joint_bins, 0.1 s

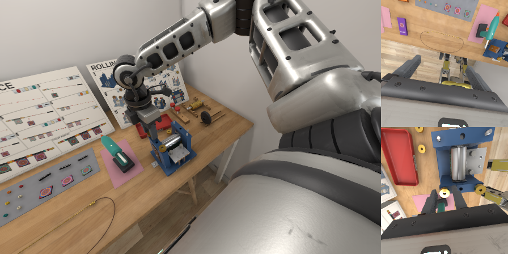R joints 117 32 -125 108 -72 66 148, 416 -133 133, 0 0 -100, -99 -13 0, 36. L joints 136 51 -102 111 -54 102 -119, 342 207 352, 0 0 -100, 0 -100 0, 110. Torso joints 390. Base. Head -40 46. Camera 101 -52 465, 53 -45 -72, -64 -77 0

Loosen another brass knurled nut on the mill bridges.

128 128 128 128 128 128 128 83 128 128 128 128 128 128 128 255 128 128 128 128 128 128
